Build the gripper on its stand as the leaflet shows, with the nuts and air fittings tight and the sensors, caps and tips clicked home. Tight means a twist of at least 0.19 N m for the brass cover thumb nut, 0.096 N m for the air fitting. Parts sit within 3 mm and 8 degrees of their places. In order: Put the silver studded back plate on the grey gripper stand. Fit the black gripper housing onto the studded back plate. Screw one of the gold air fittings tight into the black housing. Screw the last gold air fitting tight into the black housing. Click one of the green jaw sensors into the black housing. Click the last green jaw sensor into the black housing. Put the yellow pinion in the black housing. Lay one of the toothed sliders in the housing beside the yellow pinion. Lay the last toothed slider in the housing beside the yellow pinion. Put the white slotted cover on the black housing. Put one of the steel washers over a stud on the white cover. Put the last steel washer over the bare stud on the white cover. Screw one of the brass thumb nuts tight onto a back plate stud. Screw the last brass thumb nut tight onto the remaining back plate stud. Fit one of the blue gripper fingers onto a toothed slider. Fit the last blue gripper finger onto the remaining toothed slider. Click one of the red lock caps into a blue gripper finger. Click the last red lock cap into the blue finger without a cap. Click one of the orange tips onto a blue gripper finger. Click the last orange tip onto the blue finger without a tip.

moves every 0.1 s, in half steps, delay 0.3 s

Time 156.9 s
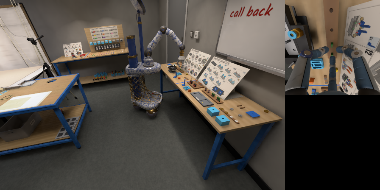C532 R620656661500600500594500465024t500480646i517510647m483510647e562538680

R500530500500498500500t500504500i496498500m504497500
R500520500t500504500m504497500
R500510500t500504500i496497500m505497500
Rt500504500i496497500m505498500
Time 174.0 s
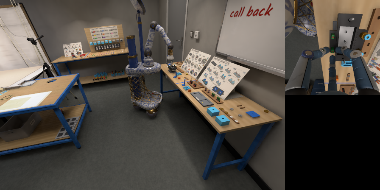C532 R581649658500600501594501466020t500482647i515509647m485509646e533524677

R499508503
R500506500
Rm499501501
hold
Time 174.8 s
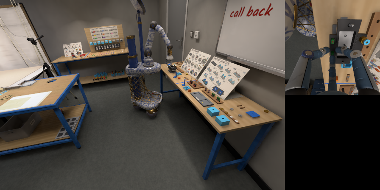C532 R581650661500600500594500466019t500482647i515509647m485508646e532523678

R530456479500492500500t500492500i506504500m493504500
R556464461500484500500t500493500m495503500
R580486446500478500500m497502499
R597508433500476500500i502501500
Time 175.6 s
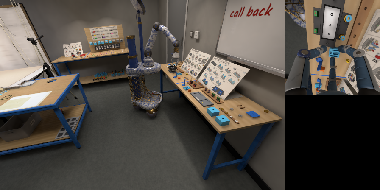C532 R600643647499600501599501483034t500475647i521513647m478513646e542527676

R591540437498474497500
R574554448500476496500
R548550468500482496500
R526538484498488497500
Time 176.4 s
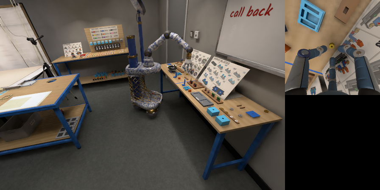C532 R631658625499600500599501516035t500475647i522513647m478513646e572551661

R500500500
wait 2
R499512498
R497526499
R497536499
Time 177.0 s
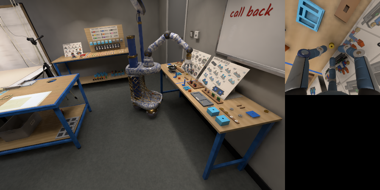C532 R631659625500600500599500516035t500475647i522513647m478513646e572551661

R497540499t500503500i497498500m502499500
R499532498t500508500i492496500m507496500
R499520498t500512500i489494500m510494500
Rt500510500i493496500m510494500
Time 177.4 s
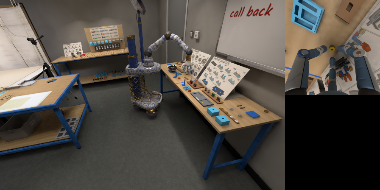C532 R631665624500600500599500516035t500475647i522513647m478513646e574554660

R500502500t500505500i495497500m504497500
Rt500502499i497498498m502499499
Rt500505497i492495495m506497496
Rt500507496i490494494m509495495
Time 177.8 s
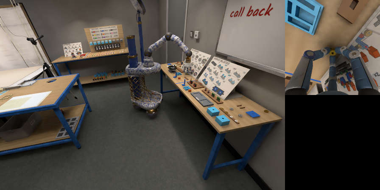C532 R630669624500600500599500516016t500485647i514508648m486508647e575556659

Ri491495495
Rm508495496
Rt500506497
Ri492495496
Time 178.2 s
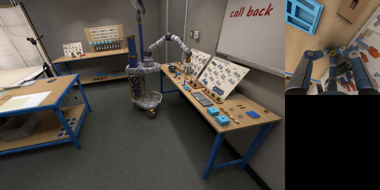C532 R630669624500600500599500516014t500486646i513507647m486508646e575556659

hold
hold
R500482500
R498462501
R498440501
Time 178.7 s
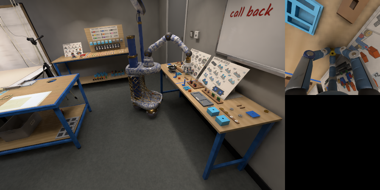C532 R630669624500600500599500516014t500486646i513507646m486508646e575556659

R493430500
R465442505500502500500
R435460516500508500500
R425466546501518502500
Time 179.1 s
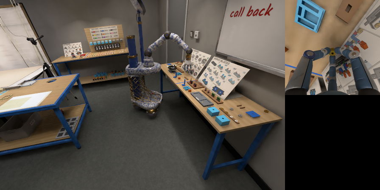C532 R630659624500600500599500516014t500486646i513507647m486508646e573552660

R425468577501526502500
R423470589501528502500
R423470592502530503500
R423470592502530503500
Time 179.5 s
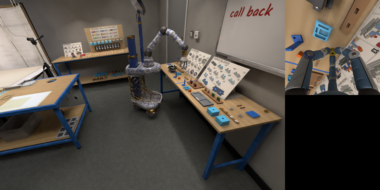C532 R617650632501600500600499507014t500486646i513507647m486508646e562540665

R424476591500530504500
R432502580500530504500
R444528565502530503500
R462536542502522503500
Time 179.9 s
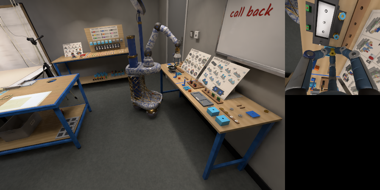C532 R601643652501600500599499485014t500486646i513507647m486508646e545528676

R480530521501512502500
R493518507
hold
Ri492497496m508494495
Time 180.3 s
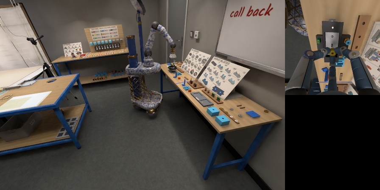C532 R590648664500600500594500466014t500486646i513507647m486508646e537525680

hold
hold
hold
hold
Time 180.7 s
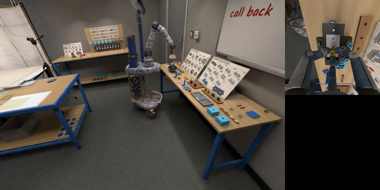C532 R590650665500600500594500466014t500486646i513508647m486508646e538525680

R501510502e512504509
R503518501501502502500
R503514501
R501508497
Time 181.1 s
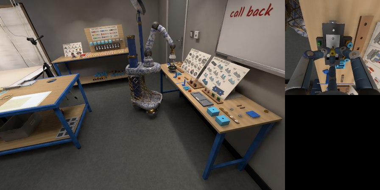C532 R590650665500600500594500466014t500486646i512508646m486508646e538525680

R501506497
R501504497
R501504497
R499506498
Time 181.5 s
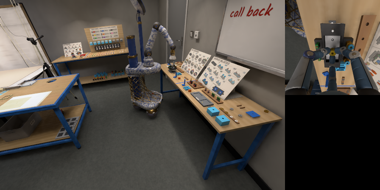C532 R590653664499600500594501465014t500486646i512508646m486508646e542527681

R500508500i493495496m508496496
R501506502
hold
R500500500
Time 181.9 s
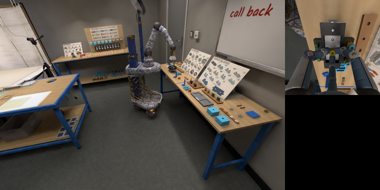C532 R590654664499600500594501465014t500485646i512508646m486507646e543527681

hold
hold
hold
hold
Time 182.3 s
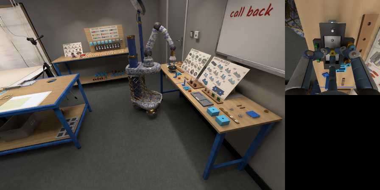C532 R590655664499600500594501465014t500485646i513507646m487508646e544527681

hold
Rt500503498i496498498m504497498
Rt500499500i499500500m501500500
Ri501500500m499501500
Rt500499500i502501500m499501500
Rt500498500i502501500m498501500
Rt500497500i503502500m498501500
Rt500497500i504502500m498501500
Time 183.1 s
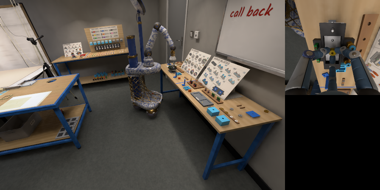C532 R590655664499600500594501465017t500484647i514507647m486509646e544527681

Rt500497500i504503500
Ri505503501
Rt500497501i505504501
Rt500496501
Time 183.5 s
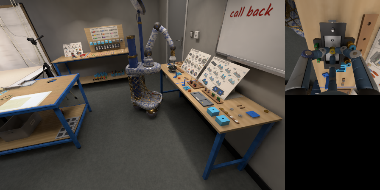C532 R590655664499600500594501465020t500482646i514508646m484510646e544527681

Ri506504502
Ri506505502
Rt500495502m501500500
R501492502i507505502
R500478500
R498462501500498500500i506505503
R498446501500496500500t500501500i503502502
R499444498499494498500i498499500m499500500
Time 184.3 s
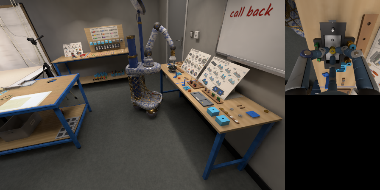C532 R590654664499600500594501465023t500480646i516509646m483510646e543527681

R500458500499492498500i496497498
R500476500
R500490500m499500500
hold
